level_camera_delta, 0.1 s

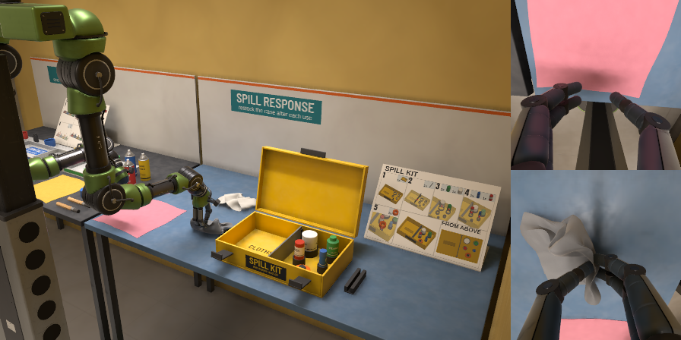R -215 867 1575, 0 100 0, -45 0 -89, 0, tips 0 -11 144, 12 3 146, -12 3 146. L -555 809 1666, 0 100 0, 84 0 -54, 40, tips 0 29 145, 12 -28 146, -12 -28 147. Base. Camera 1736, 0 38 93, 100 1 0

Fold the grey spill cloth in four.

R484510475t500519491i500486493m500484492 L500500500500500500499t500500500i500499500m500499500 B500500500
